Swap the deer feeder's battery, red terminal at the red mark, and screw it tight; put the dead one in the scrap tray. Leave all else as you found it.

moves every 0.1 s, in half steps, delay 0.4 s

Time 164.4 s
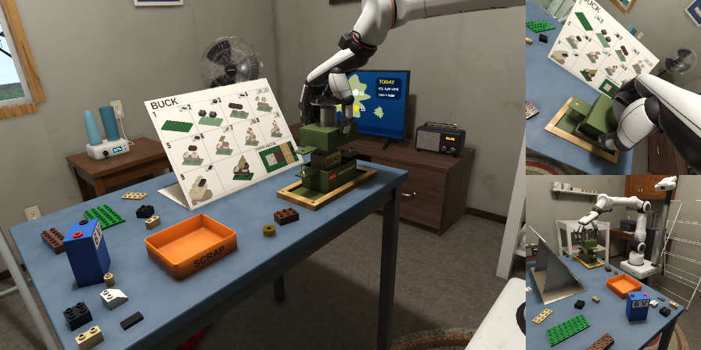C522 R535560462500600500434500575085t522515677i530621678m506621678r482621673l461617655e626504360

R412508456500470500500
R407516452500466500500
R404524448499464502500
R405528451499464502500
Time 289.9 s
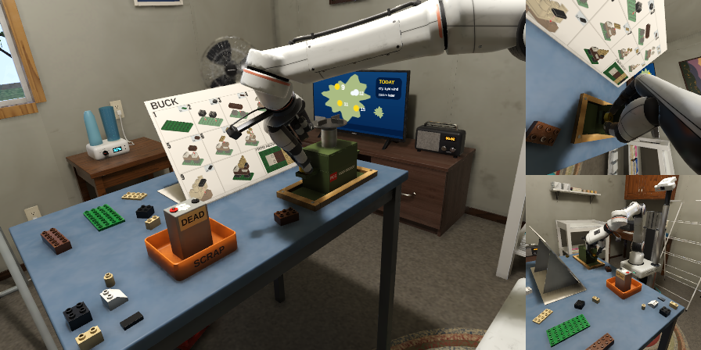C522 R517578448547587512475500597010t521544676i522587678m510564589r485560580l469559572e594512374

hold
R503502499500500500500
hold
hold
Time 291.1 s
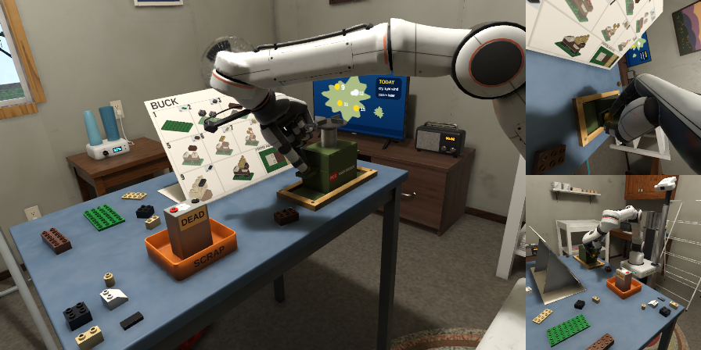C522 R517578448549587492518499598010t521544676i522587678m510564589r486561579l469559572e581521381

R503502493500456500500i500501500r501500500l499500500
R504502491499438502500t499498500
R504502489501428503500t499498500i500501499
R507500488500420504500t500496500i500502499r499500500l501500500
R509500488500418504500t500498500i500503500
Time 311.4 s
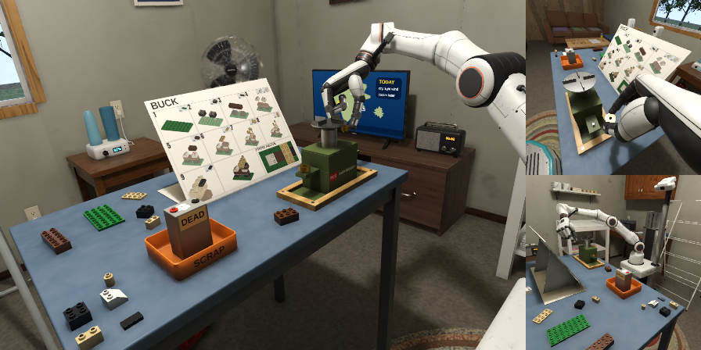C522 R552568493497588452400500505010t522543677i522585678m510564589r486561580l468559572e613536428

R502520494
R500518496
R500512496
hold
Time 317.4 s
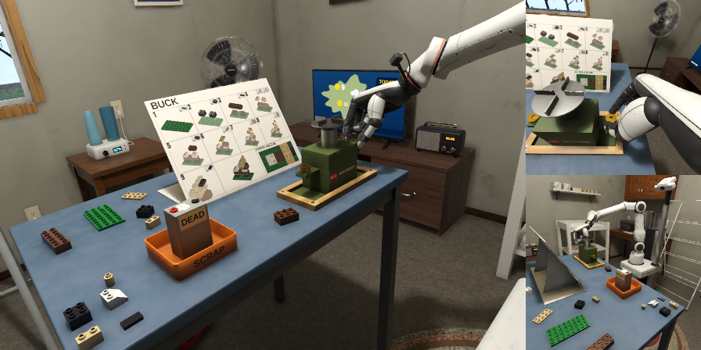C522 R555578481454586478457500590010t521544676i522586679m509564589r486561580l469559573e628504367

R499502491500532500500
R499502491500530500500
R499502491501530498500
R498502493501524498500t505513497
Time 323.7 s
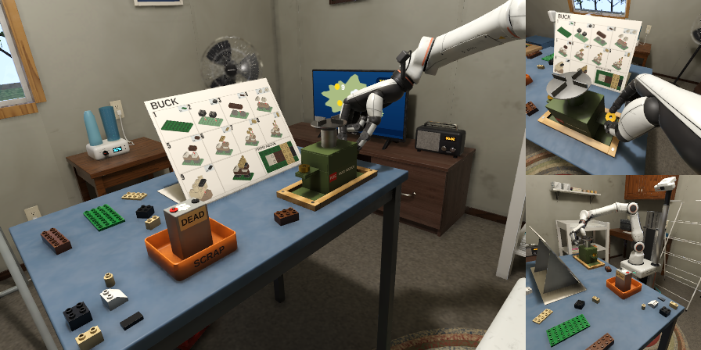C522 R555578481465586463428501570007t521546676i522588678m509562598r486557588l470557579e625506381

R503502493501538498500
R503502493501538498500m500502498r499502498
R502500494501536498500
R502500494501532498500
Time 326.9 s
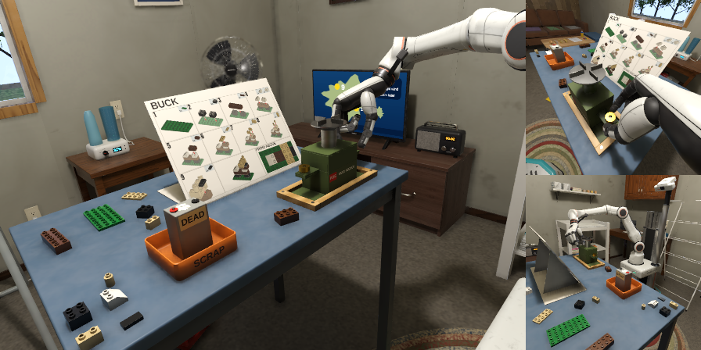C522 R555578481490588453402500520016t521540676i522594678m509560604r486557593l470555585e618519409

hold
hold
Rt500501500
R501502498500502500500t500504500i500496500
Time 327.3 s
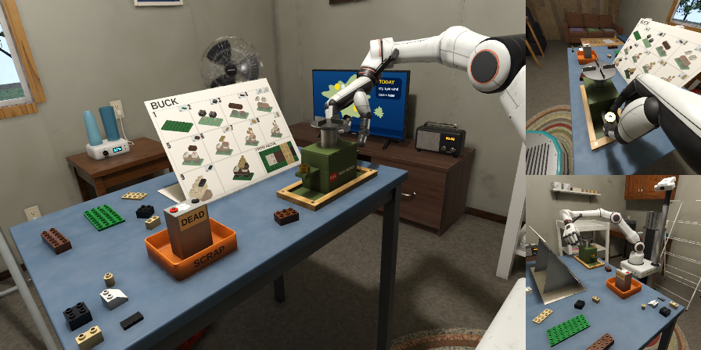C522 R555578482503587451400499493017t521540676i522594678m509562606r486557593l470555585e613528420

hold
R501500496500504500500t500504500i500496500
R501500496500506500500t500503500i500496500
R503500497500510500500t500503500i499500500
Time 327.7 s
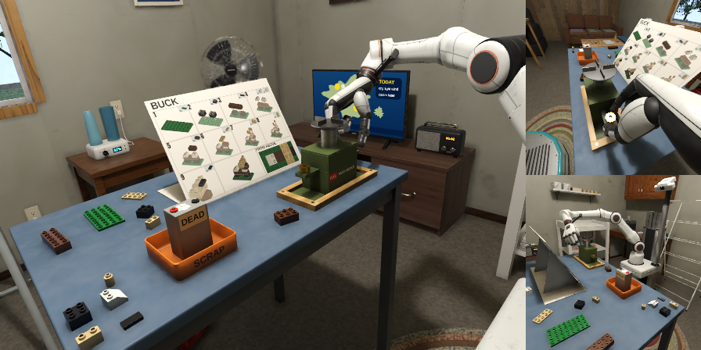C522 R555578481503587450400499493017t521540676i522593678m509562606r486557593l470555585e613528420

R505502498502526501500t500502499i500497499m500500499
R508502497502544501500t500507498i501491497m500500496r500500497l501501497
R510500495502562501500t501512496i502486496m500499495r500500496l501501496
R510500495502572501500t502512497i502486496m500500495r500500496
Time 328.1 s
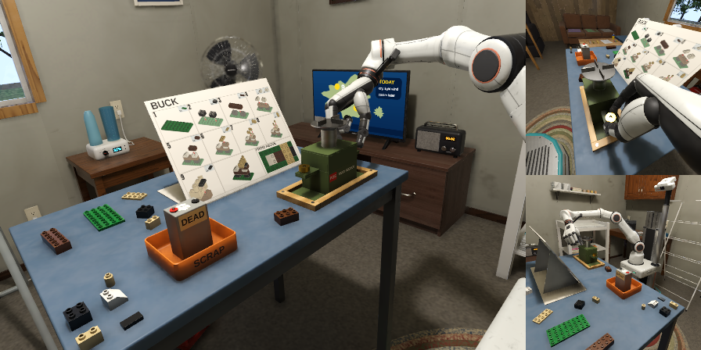C522 R555578481502586450400499496011t521544676i522590678m509562606r486557593l470555585e614527419

R513500494502578501500t502512497m500500495r500500496l501501496
R511500494502582501500m500500496r500500496
R510500491502582501500m500500496r500501496l501501497
R511498489504580500500m500500496r500501496l500501497
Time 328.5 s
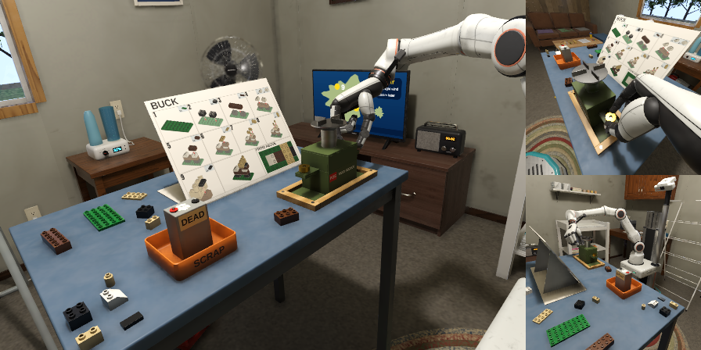C522 R555578481488586451403500525008t521546676i522588678m509562602r486557591l470556582e619518408

R508498490504566500500m500500496r500501496l500500497
R505500491503550499500m500500496r500501496l500501497
R505500493503540499500m500500496l500501497
R505500493503538497500m500501497r499502498
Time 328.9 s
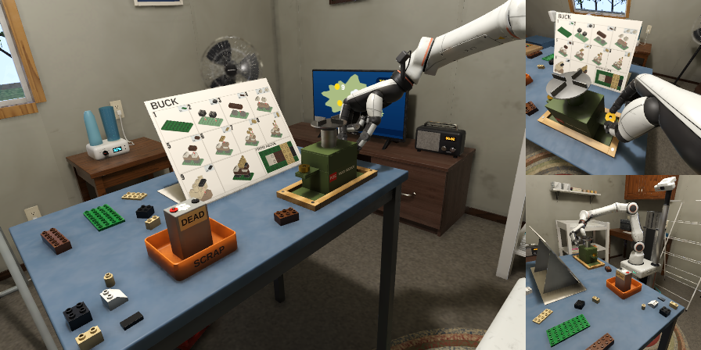C522 R555578481465586462428501569008t521546676i522588678m509562597r486557586l470557578e625506382

R503500493501538498500
R503500493501540498500
R502500494501536498500m499501499r500502499
R502500494501532498500
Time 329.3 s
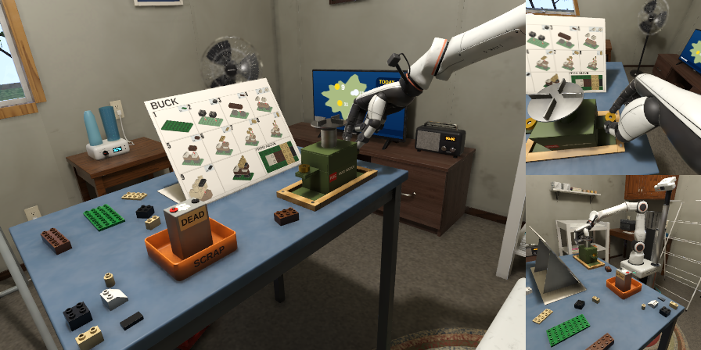C522 R556578480451586484469500595008t521546676i522588678m510563591r486559581l469559574e628504363

R502500494501530498500
R502500494501528498500
R501500496500520500500
hold
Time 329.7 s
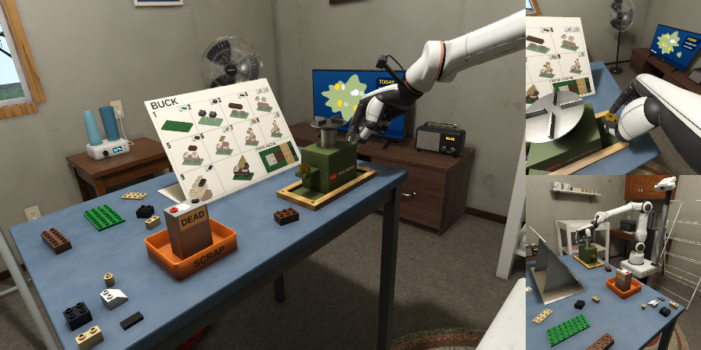C522 R556578480449586498496500600009t521546676i522588678m509564590r486560580l469559573e632504355

hold
hold
R503498499501498498500t501507498i501492498
R502500501501492498500t500501500i500499500
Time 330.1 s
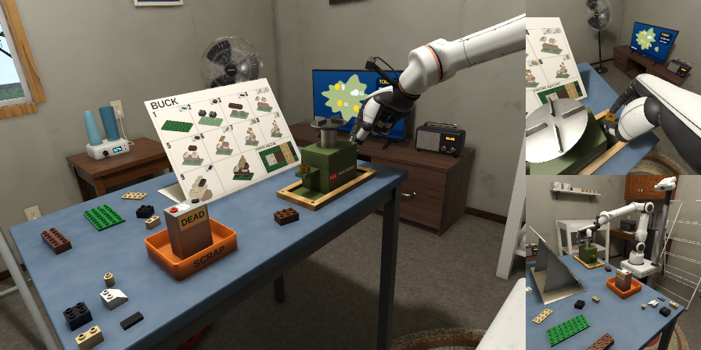C522 R556578480450586508516500599009t521546676i522588678m509564589r486561580l469559573e634505352

R504500501500482500500t500499500i500501500
R503500503500474500500t500499500i500501500
R502500505500470500500t500498500i500501500
R502502505500466500500t500498500i500502500
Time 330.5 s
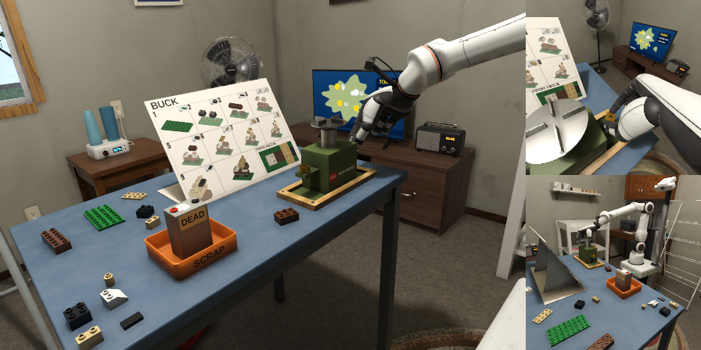C522 R556578480450586508516500599009t521546676i522589678m509564589r486561580l469559573e634505352

R500502504500464500500t500498500
R500502506501462503500
R500500506501462503500t500499500m500499502r500499502l500499502
R500500506499460502500t500499500m500500503
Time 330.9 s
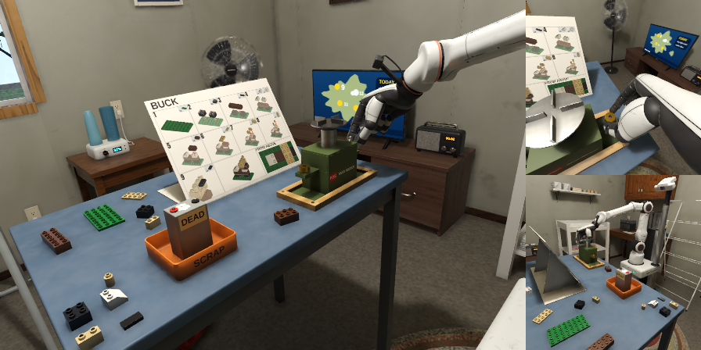C522 R556578480450587500500500600013t522544676i522590678m509564589r486561580l469559573e632504354

R499500504499462502500t500499500m500496506r500495505l501498507
R498502506499454502500t500498500m500498510r500497509l500499505
R495502507500436500500i499500500m500500506l500499503
R494502510500422500500m500500504r500500505l500500502
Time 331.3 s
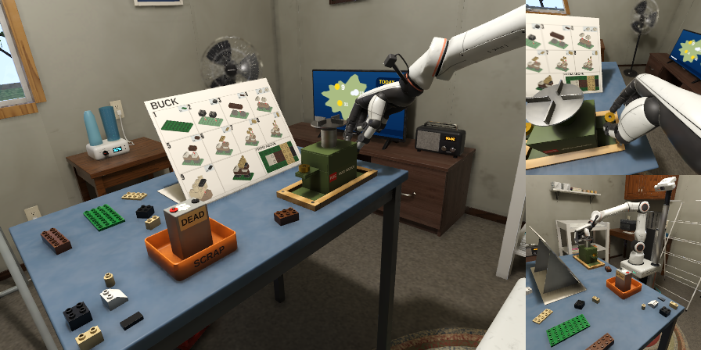C522 R556578480452587487473500596015t521542676i522592678m509564589r486561580l469559573e629504361

R492502510499420502500m500500503r500500503l501500502
R492504505497422501500m500500503r500500503l501500502
R490504503497422501500m500500503l500500502
R490502503497426501500m500500503l500500502
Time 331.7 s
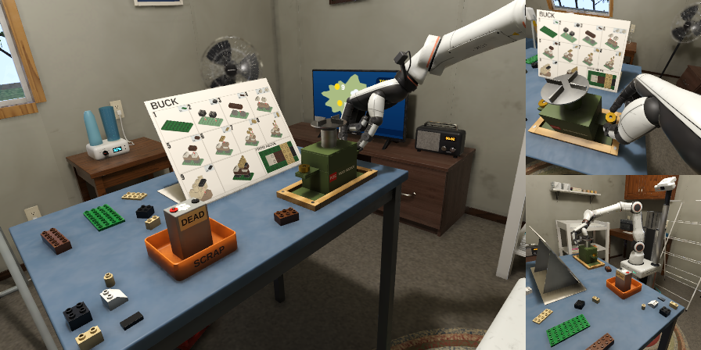C522 R556578481463587468433500575017t521540676i521593678m509562599r486557590l469557579e626505377

R491502501497430501500m500500503r500500501l500500502
R492502499496444500500m500501503
R494502498496468499500l501499501
Rl501499501
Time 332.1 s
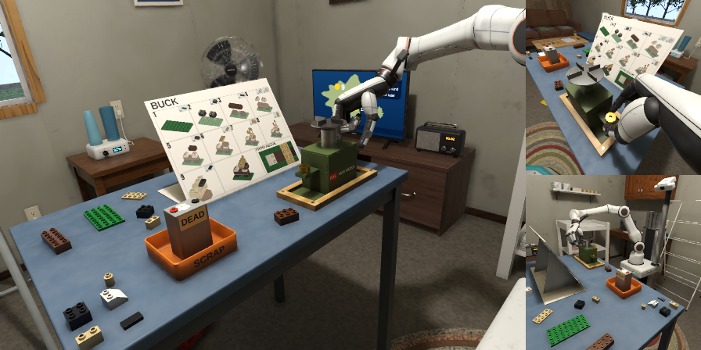C522 R555578481487587453403499525016t521540676i521593678m509561602r486557593l469557582e620515403

hold
R501504498
hold
Ri500497500
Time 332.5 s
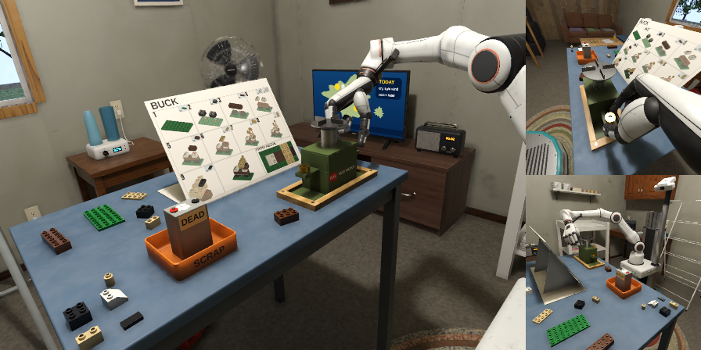C522 R555578482503587451400499493016t521540676i521593678m509561605r486557594l469556584e613528420

Rt500504501i501494500
R501502496500502500500i501494500
Rt500505500i501493500
R503500499500504500500t500506499i500499499
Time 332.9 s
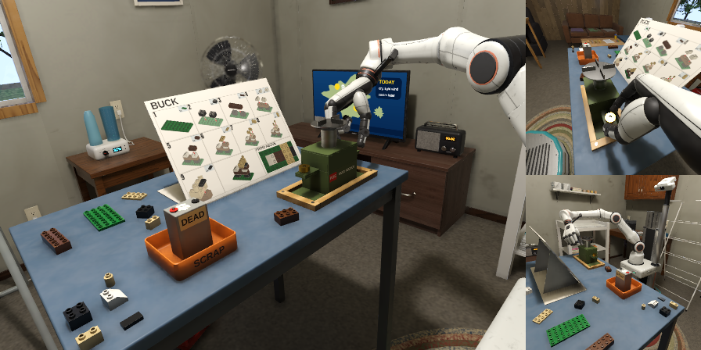C522 R555578481503587450400500493017t521540676i521593678m509561605r486557594l470556584e613528420

R503502499500504500500t500503499i500495499
R503502497500506500500t500508498i501490497m500500498r500500498l500500498
R503500497502522501500t501513496i502483495m500499495r500500496l501500496
R508500497502542501500t502515496i503482495r500500496l501501496
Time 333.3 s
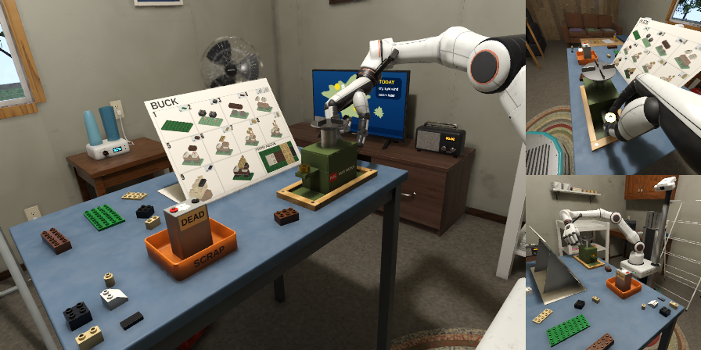C522 R555578481503587450400500494011t521543677i522589679m509562605r486557594l470556584e613528420

R512500496502560501500t502515496m500500495r500500496l501501496
R512500496501572503500m500500495r500500496l501501497
R513500494502578501500m500500496r500500496l500501497
R512500492502582501500m500500496r499501496l500501497
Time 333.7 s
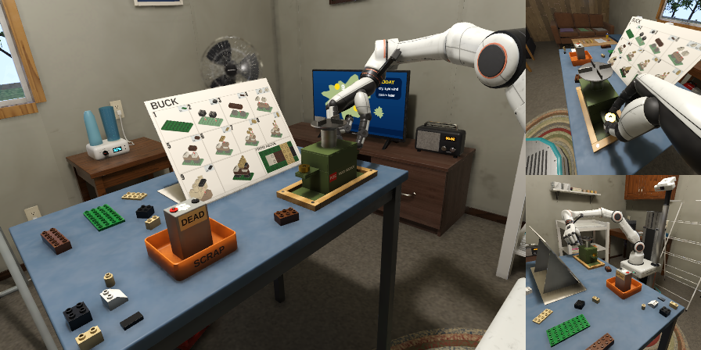C522 R555578481497587450400500506008t521545676i522587678m509561602r486557591l470556581e615525417

R510500491502582501500m500500496r499501496l500501497
R511500489503582499500m500500496r500501496l500501497
R508500490504568500500m500500496r500501497l500501497
R505500491504552500500
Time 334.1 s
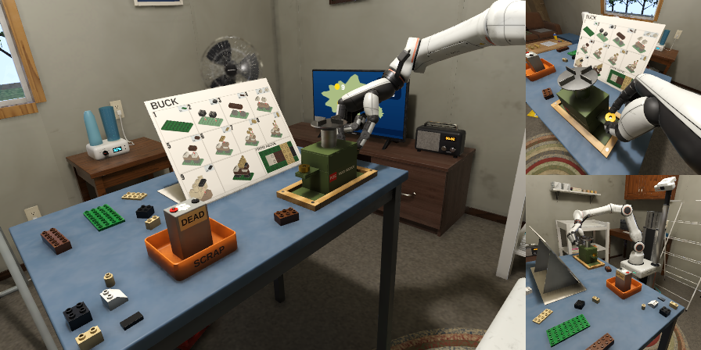C522 R555578481472586457416500555008t520546676i522587679m510561597r486557586l470557577e622512397

R505500491503542499500t504514496m500502498r499502498l500501499
R503500493501540498500
R503500493501538498500
R503500493501538498500m499501499r500502499
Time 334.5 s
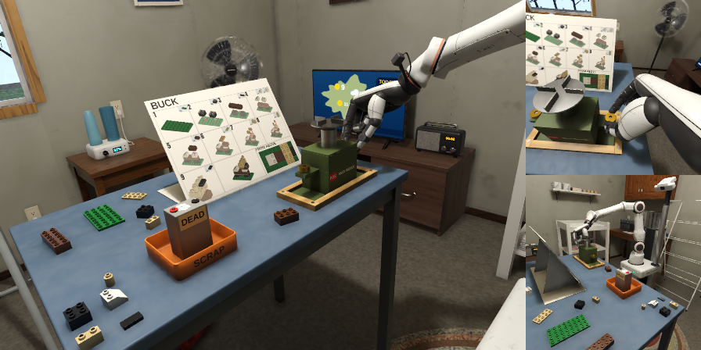C522 R556578481455586475452500588008t520546676i522587679m510562592r486558582l469559573e627504371

R503500493501536498500
R503500493501534498500
R500500494501532498500
R500500494500530500500
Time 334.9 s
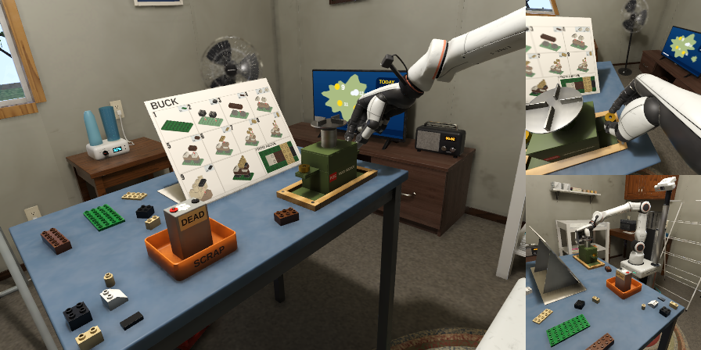C522 R556578480450586492484500599009t521546676i522588679m510564590r486560580l469560572e630504359

R502500494500522500500
hold
R501500498
hold
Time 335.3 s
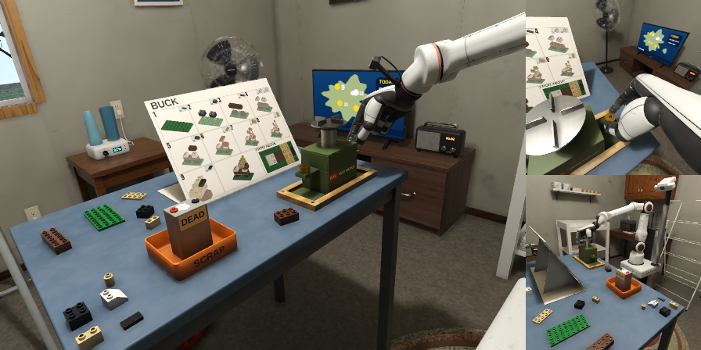C522 R556578480449586505510500599009t521546676i522588679m509564589r486561579l469560572e633504353

Ri502484495
R501500498500498500500t502506499i501492498
R503500499500496500500t500499500i500501500
R502500501500488500500
R501500503500478500500t500499500i500501500
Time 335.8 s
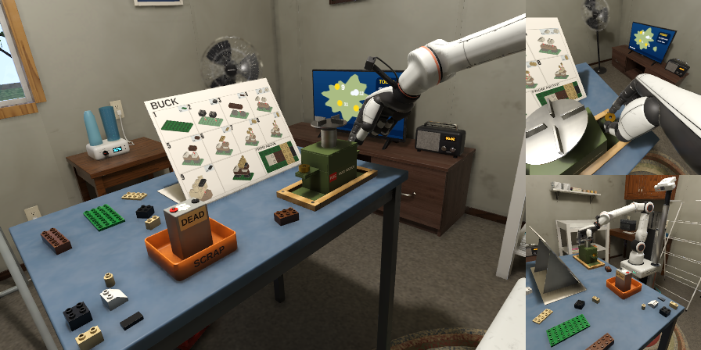C522 R556578480450586509517500599009t521546676i522588679m509564589r486561579l469560572e634505352

R503502503500472500500t500498500i500501500
R501502503500470500500t500497500i500503500
R500502504500466500500t500495500i499505499m500501504r500499502l500500503
R500502506500462500500t500497500m500498509r500497509l501497507
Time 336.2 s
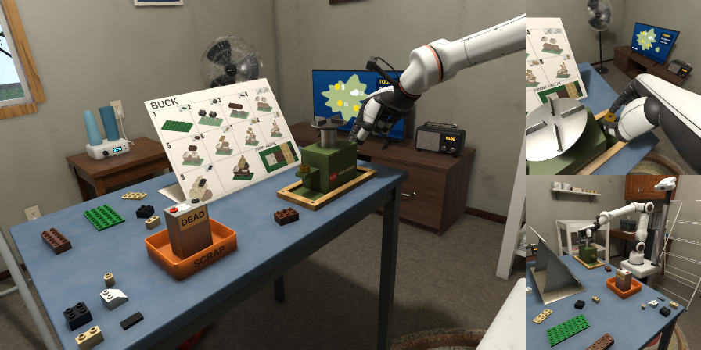C522 R556578480450586507514500599011t521544677i522589679m509564589r486561579l469560572e634504352

R500500506500462500500t500499500i499501499m500495509r500498506l502495506
R500500504500462500500m500498508l501498506
R500502504499462502500i500498500m500502506r500498505l500500504
R500502506499460502500i500498500m500502505l500501504
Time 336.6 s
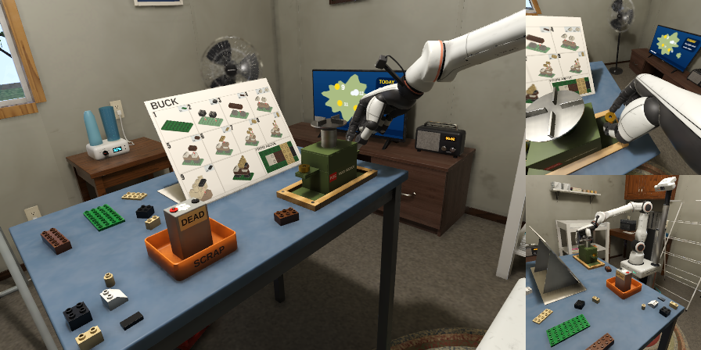C522 R556578480450587495490500599017t521541677i522593679m509564590r486561580l469560573e631504356

R497502507500446500500r500498504
R495504507500430500500m500500502r500500503l501499502
R493506508499420502500m500500502r500501502
R493504506497420501500
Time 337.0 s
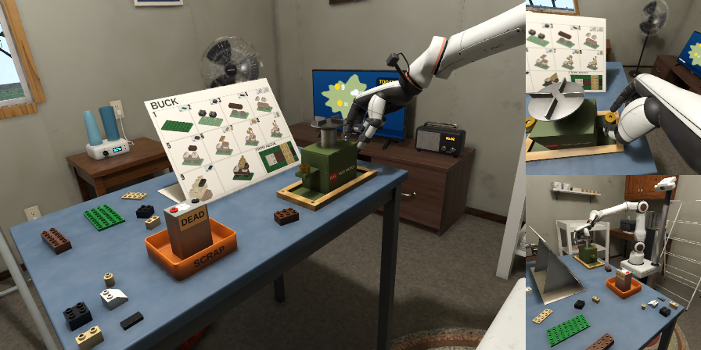C522 R556578480454587483465500594017t521539677i522595678m509561600r486558587l470556581e628504366

R492502503498422499500
R490504503498424499500
R491504501496426499500
R492504499496432499500
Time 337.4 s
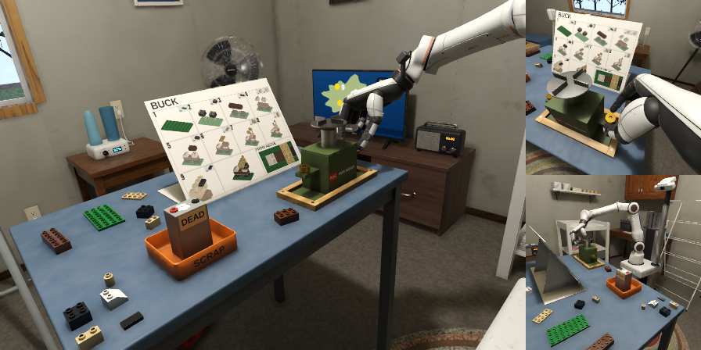C522 R555578481468587463423499564017t521539677i522594678m509562605r486556593l470555585e624508387

R494504498496454499500
hold
hold
hold
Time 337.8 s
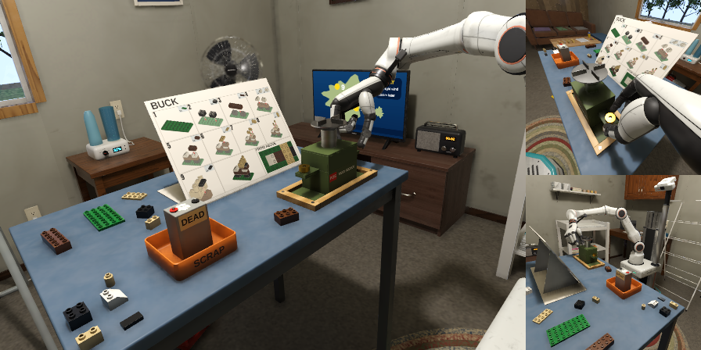C522 R555578481493587452401499513017t521539677i522594678m509562605r486557593l470555585e617521412

hold
hold
Rt500505500i500495500
hold
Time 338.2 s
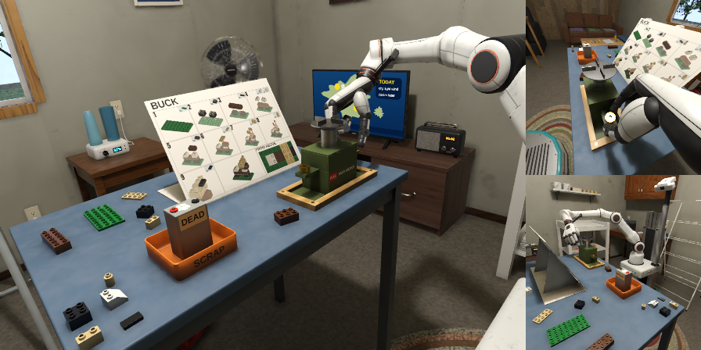C522 R555578482503587451400499493017t521539677i522594678m509562605r486557593l470555585e613528420

R501500498500502500500t500505500i500494500
R501500498500504500500t500501500i500499500
R501502496500506500500t501505498i501494498m500500499r500500499l500500499
R503502497500510500500t501511497i502488496m500500495r500500496l500500496
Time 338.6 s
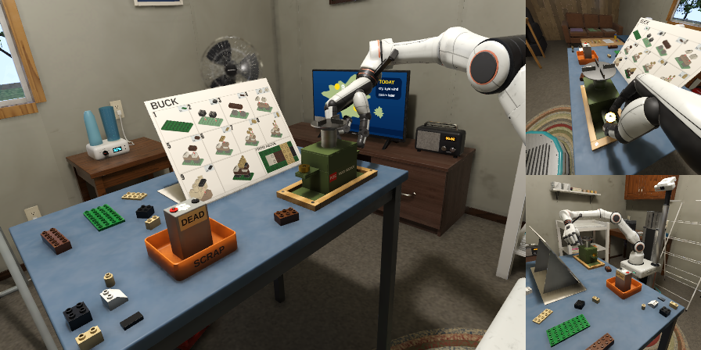C522 R555578481503587450400500493013t521542677i522591678m509562605r486557593l470555585e613528420

R505500498502526501500t501515495i502484495r500500496l501501496
R508500497502544501500m500500495r500500496l501501496
R510500495501562503500t502514496i502486496m500500496r500500496l501501496
R512500496501574503500m500500496r500501496
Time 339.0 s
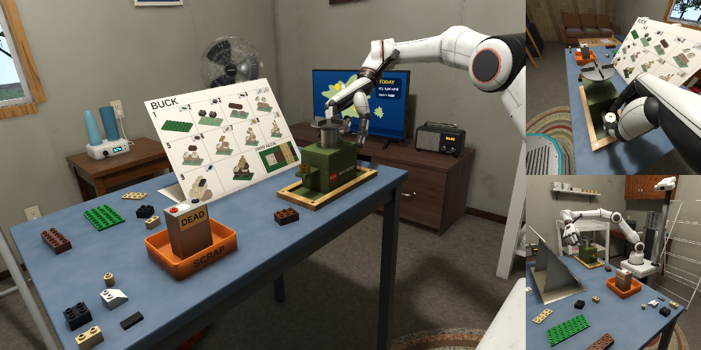C522 R555578481502586450400500497011t521544676i522589678m509562605r486557593l470555584e614527419

R513498494502578501500t504513497m500500496r500501496l500501497
R511498494503582499500m500500496r500501496l500501497
R510500491504582500500m500500496r499501496l500501497
R511500489504580500500m500500496r499501497l500501497
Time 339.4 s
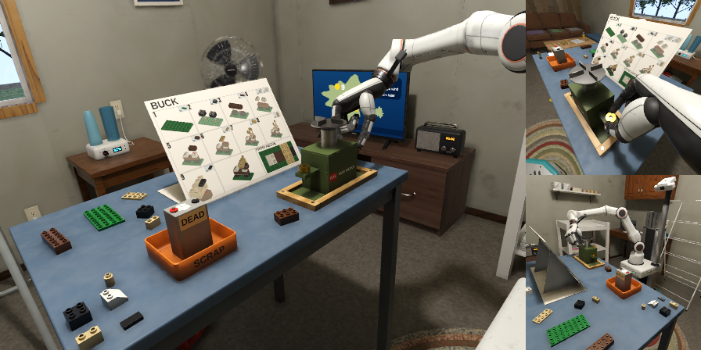C522 R555578481487586451403500525009t520545676i522588678m509562599r486557588l470556579e619518408

R508498490503564499500m500501496r499502498
R505498491503550499500
R503500493503542499500
R502500494503538499500m500501499r500502499l500501499
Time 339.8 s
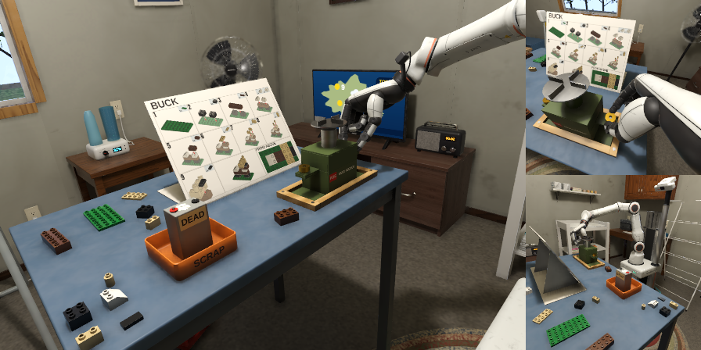C522 R555578481462586465433501575009t520545676i522588678m510563594r486558582l470558575e625506382

R502500494501538498500
R503500493501538498500
R502500494503536499500
R502500494501532498500
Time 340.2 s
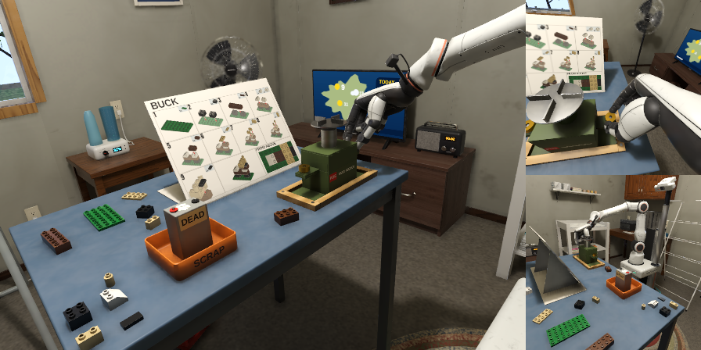C522 R556579480451586485472500596009t521546676i522588678m510564590r486560580l469559573e628504364

R502500494500530500500
R500500494500530500500
R501500496500520500500
hold
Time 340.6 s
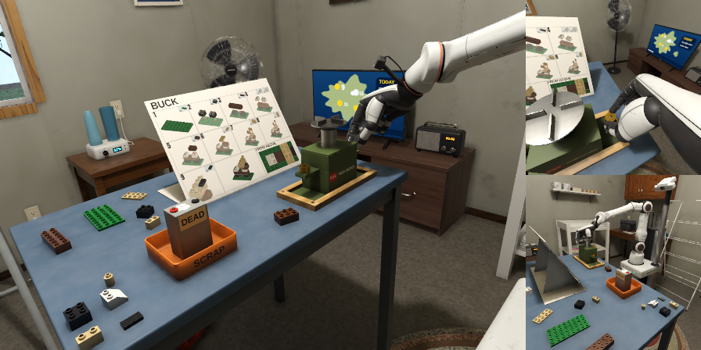C522 R556579480449586500499500600010t521546676i522588678m510564589r486561580l469560572e632504355

hold
R502500501500498500500t503511497i501488496
R502500501500494500500t501504499i500495499
R501500503500484500500t500499500i500501500
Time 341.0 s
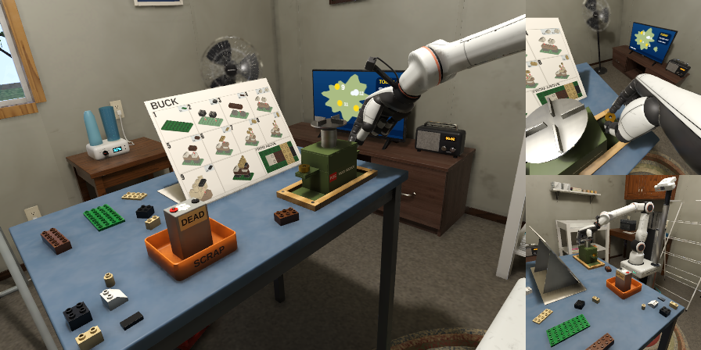C522 R556578480450586509517500599009t521546676i522588678m510564589r486561580l469560572e634505352

R503500503500474500500i500501500
R502502505500470500500t500499500i500502500
R500502504500468500500t500499500i500502500
R500502504500466500500t500498500i500502500
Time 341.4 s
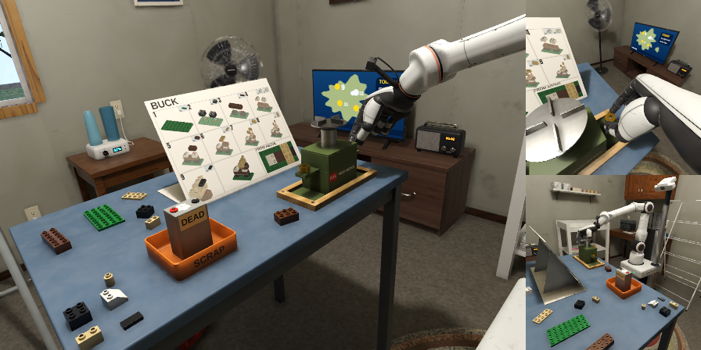C522 R556578480450586507513500599011t521545676i522589678m510564589r486561580l469560572e634505352

R500502504500464500500
R500502504500462500500i500501500m500499502r500499502l500499502
R500502504499462502500m499501505r500500505l500500504
R500502504499462502500t501499500m499499507r500498505l501498505
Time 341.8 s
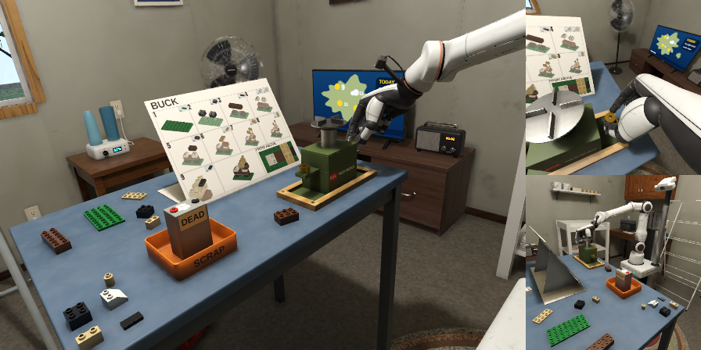C522 R556578480450587495490500600014t521543676i522592678m510564589r486561580l469560572e631504355

R498502506499454502500m500498511r500495506l502497508
R495502507499438502500i499500500r500497506
R495504509499426502500t500499500m500501505r500498505l500500502
R493504508498420499500m499500503r500500503l500500503
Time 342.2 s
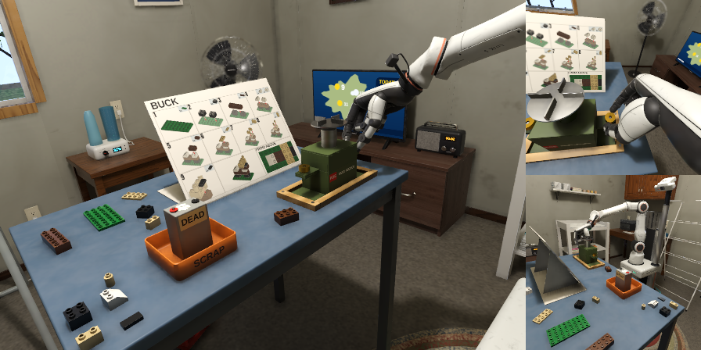C522 R556578481454587482463500593016t521541676i522593678m509564593r486560583l468559575e628504364

R492504505498420499500m499500503r500500503
R490504503497422501500
R491504501497424501500m500500502r500501502l501499501
R492504499496428499500
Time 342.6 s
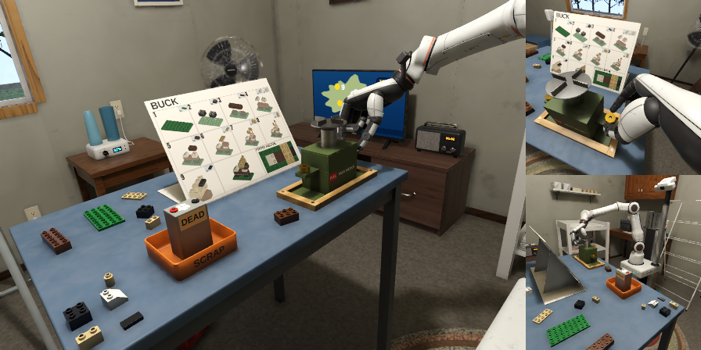C522 R555578481467587464424499565017t521540676i521594678m509563602r486556591l469557581e625507383

R492502499496440499500
R494502498496466499500i501499499m499500500
hold
hold
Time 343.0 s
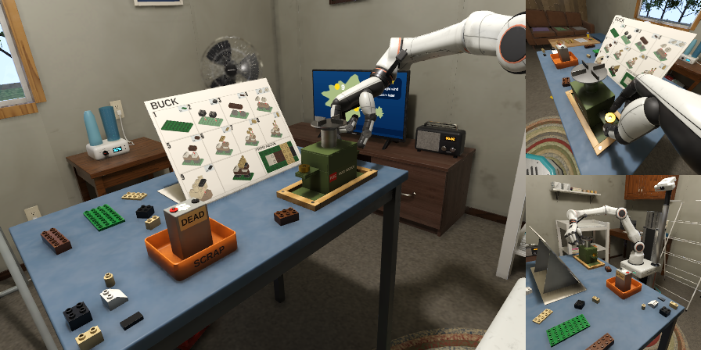C522 R555578481489588453402499521017t521540676i521594678m509562605r486556593l470556584e619518408

hold
R499504497
Ri500502500
R501502498t500504500i500498500
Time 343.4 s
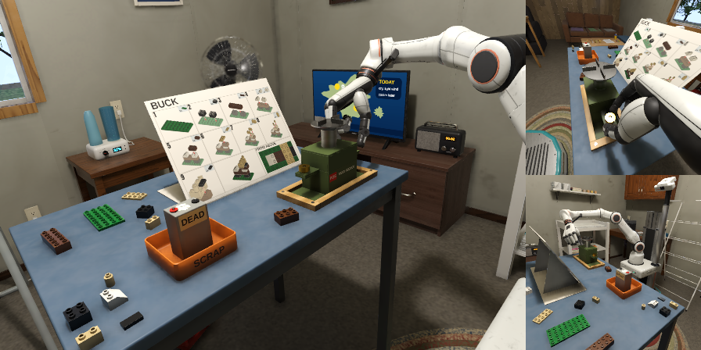C522 R555578481503587451400499492016t521540676i523592677m508562605r486557594l470555585e613528420

R503500497500502500500i500498501
Rt500504500m499500500
R501502498500504500500t500504500i500497500
R501502498500504500500t500499500i500494499
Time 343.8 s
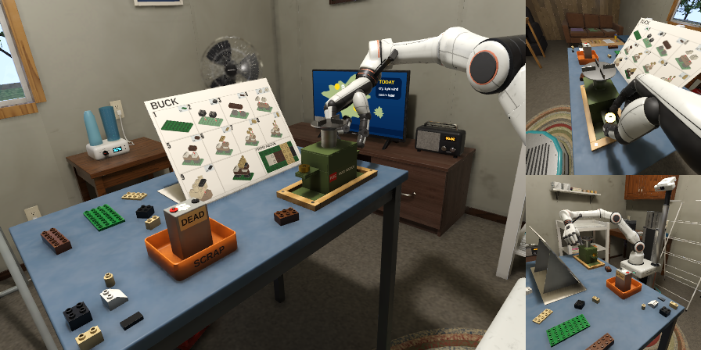C522 R554578481503587450400500493016t521540676i523593677m508562605r486557594l470555585e613528420

R501502498500506500500i500494500
R503502497500520500500t501504499i500496499m501500500
R508500497500540500500t501511497i500492497m501500496r500501497l500501497
R512500496502558501500t501517496i501488496r500500496l501500496
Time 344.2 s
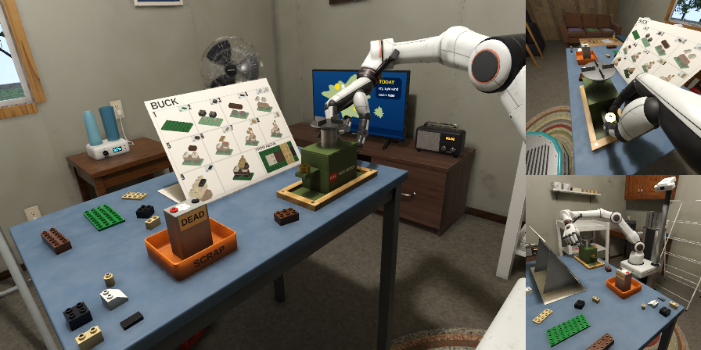C522 R555578481502587450400500495011t521544677i523590678m507562605r486557594l470555585e613528420

R512500496502570501500t502515496i501487496m501500495r500500496l501501496
R510500495502576501500i501487496m501500495r500500496l501501496
R511500494504580501500r500500496l501501496
R510500491504582501500m500500496r500501496l500501497
